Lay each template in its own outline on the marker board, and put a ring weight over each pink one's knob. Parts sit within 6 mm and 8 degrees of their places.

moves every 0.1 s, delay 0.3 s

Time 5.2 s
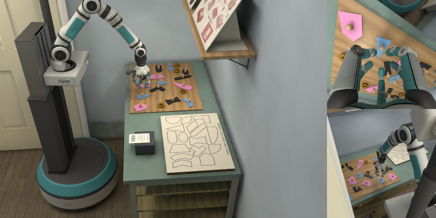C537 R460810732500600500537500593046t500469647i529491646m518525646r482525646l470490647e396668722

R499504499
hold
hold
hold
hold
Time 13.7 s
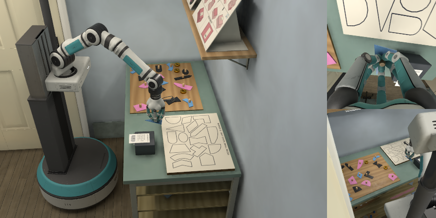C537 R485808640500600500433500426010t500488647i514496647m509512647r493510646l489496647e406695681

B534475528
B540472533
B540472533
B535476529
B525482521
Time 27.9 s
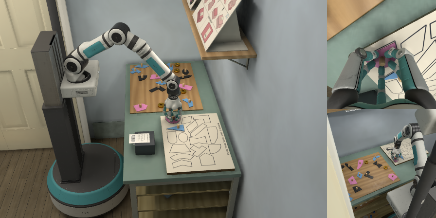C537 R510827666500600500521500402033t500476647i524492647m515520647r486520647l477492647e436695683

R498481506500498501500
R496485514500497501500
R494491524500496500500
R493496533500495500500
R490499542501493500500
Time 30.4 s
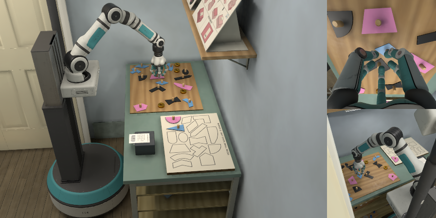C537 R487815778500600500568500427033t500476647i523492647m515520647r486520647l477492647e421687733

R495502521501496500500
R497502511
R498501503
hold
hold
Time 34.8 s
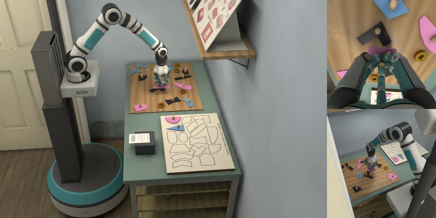C537 R493815741500600501573501432011t500487646i513496647m508511647r492511646l488496647e423682719

R509499443
R509499443499501500500
R509499443
R509499443
R509499443500501500500
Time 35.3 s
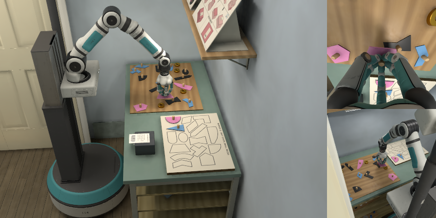C537 R498815710500600501573500431011t500487647i513496647m508511647r492511646l488496647e425681705

R509499443
R509499443
R509499443
R509500444499501500500
R509499444
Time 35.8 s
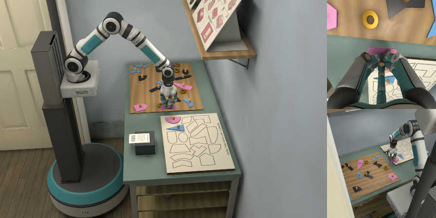C537 R504815680500600501572501430011t500487647i513496647m508511647r492511646l488496647e428684691

R509499444
R509499444
R510499444500501499500
R509499444
R509499444499501500500
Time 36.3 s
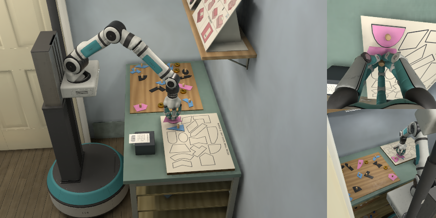C537 R509815650499600500571501430011t500487647i513496647m508511647r492511646l488496647e431690677

R509499444499501500500
R509499445
R507499452
R506500461
R505502471
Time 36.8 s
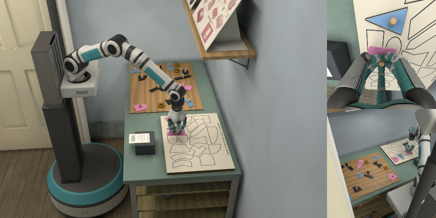C537 R514815619499600501570501429011t500487647i513496647m508511647r492511646l488496647e435703663

R503506480499501500500
R501510490
R500513497
R499513501m490482488r511487490
R499511501500500499500
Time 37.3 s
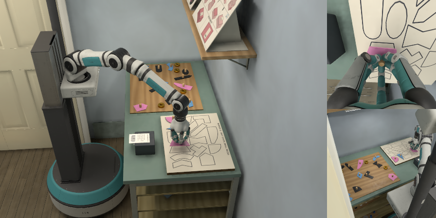C537 R518817602499600500570501428011t500487647i513496647m508511647r492511646l488496647e437718654

R499506501
hold
hold
hold
R499499501
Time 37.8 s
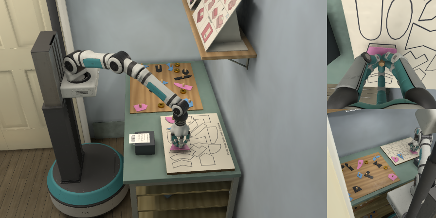C537 R518823601500600500570500428011t500487647i513496647m508511647r492511646l488496647e438722652

hold
R499499502
R499499503
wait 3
R498504500
R498509501500499500500t500510494i485504491m492486491r509490492l513505492
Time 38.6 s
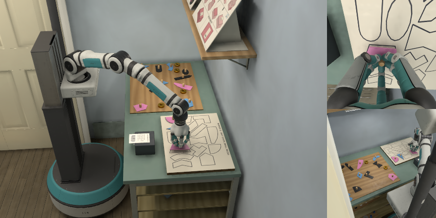C537 R518823602500600500570500428011t500487647i513496647m508511647r492511646l488496647e438722653

R498509501t500503498i495501497m497495497r503496497l505502497
R499504501t500499500i501500500m500501500r500501500l499500500
hold
Rt500499500m500501500r500501500
Ri501500500m501500500r500500499l500500499
Rt500497499i503499499m502502499r498502499l497499499
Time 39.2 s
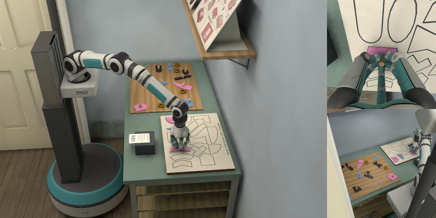C537 R517827602500600500570500429013t500486647i514496647m509512647r492512647l487496647e438724652

Rt500493499i506498499m504506499r496506499l493497499
Rt500490500i509497499m506508499r494508500l490497500
Rt500493501i507497501m504506500r496506501l492498501
Ri504498501l496499501
R499492500t500499500
R499484500
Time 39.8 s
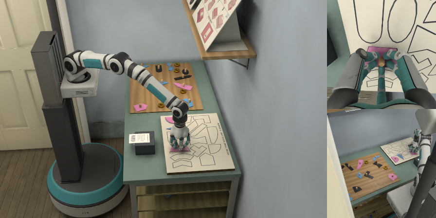C537 R517827602500600500570500429029t500477646i521494646m513518646r487518646l479493646e438724652

R499478501
R499477502
R498480507500498500500
R497485514500497500500
R496491525500495500500
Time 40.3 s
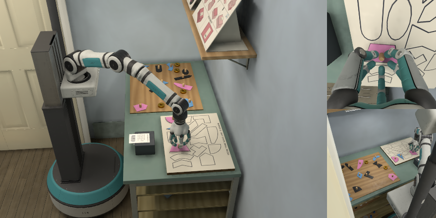C537 R517820602500600500570500429033t500475647i523492647m514520647r486520647l477493647e437720653

R495496534500493500500
R494498543500491500500
R492498550500491500500
R491498555500491500500
R491499556500491500500
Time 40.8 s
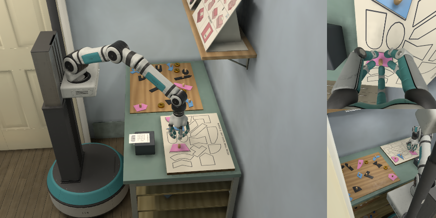C537 R516815614500600500576500435033t500475647i523492647m514520647r486520647l477493647e436710658

R492499555500491500500
R492499555500491500500
R492499555501491500500
R492499555501490500500
R492499554500490501500
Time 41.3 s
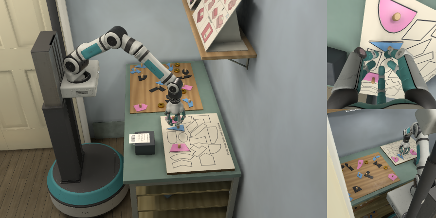C537 R512815643500600499586499449033t500475647i523492647m514520647r486520647l477493647e433695672

R491499554500491501500
R492499554501491500500
R491499555501491500500
R492498555501491500500
R492499554501491500500
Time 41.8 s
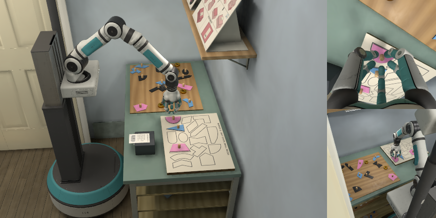C537 R508815672500600499594500465033t500475647i523492647m514520647r486520647l477493647e431688685

R492499554500491500500
R492499554500491500500
R491499554501491500500
R492499553501491500500
R492499553501491500500
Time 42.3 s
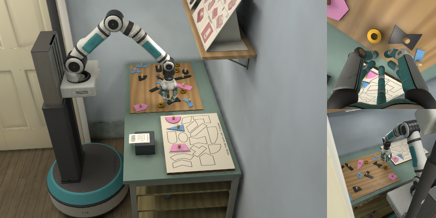C537 R504815702500600499598500482033t500475647i523492647m514520647r486520647l477493647e428684699

R492499554501490500500
R492499554501490500500
R492499554500491500500
R491499553500491500500
R491499553501491500500
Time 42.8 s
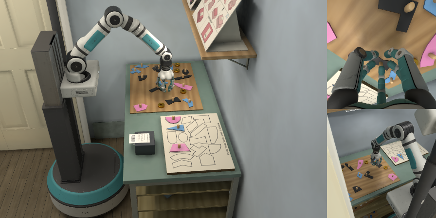C537 R500815732500600500600500499033t500475647i523492647m514520647r486520647l477493647e427683712

R492499553501491500500
R492499554501491500500
R492499554501491500500
R492499553501491500500
R492499553500491500500
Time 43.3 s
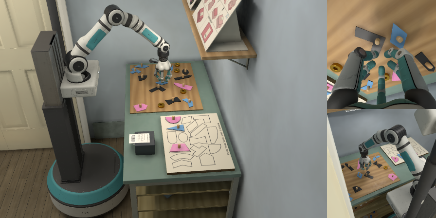C537 R495815761500600499599500516033t500475647i523492647m514520647r486520647l477493647e425686726

R491499553500491500500
R491499554501491500500
R492499553501490500500
R492498553501490500500
R492498553501491500500
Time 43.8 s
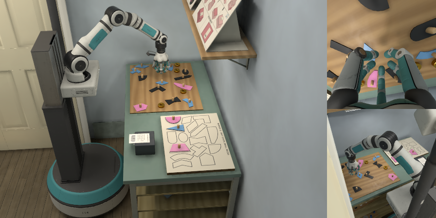C537 R491815791500600499595501533033t500475647i523492647m514520647r486520647l477493647e424693740

R492499547501491500500
R493499539500492500500
R495501530500493499500
R496503521501495499500
R497502511501497500500
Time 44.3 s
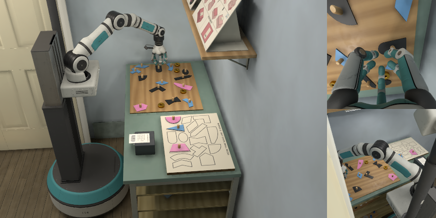C537 R487815818499600500587501549033t500475647i523492647m514520647r486520647l477493647e423705753

R499500503
hold
hold
hold
hold
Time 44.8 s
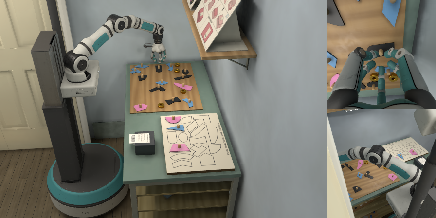C537 R486816827500600500584500554033t500475647i523492647m514520647r486520647l477493647e422713758

R499498498
R499498497
R500498497
hold
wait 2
R499504499
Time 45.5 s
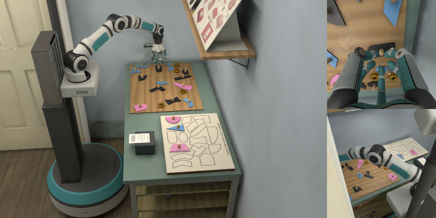C537 R487816826500600500584500554033t500475647i523492647m514520647r486520647l477493647e422712758

R499510500
R500516500
R500519499t500502500i498501500m499498500r501498500l502501500
R499519498t500505500i495502500m497496500r503496500l506502500
R499515499i494502500r503496500
R499511499t500505500i494502500m497496500r503496500l506502500
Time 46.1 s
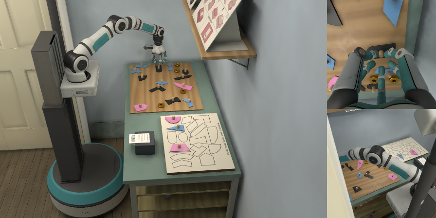C537 R487820826500600500584500554033t500475647i523492647m514520647r486520647l477493647e423715759

R499506499t500505500i494502500m497495500r503495500l506502500
Rt500505500i494502500m497496500r503495500l506502500
R499500499t500505500i494502499m497495500r503495500l506502499
Rt500505500i493502499m496495500r503495500l507502499
R499499499i498500499m496495500r502497500l502500499
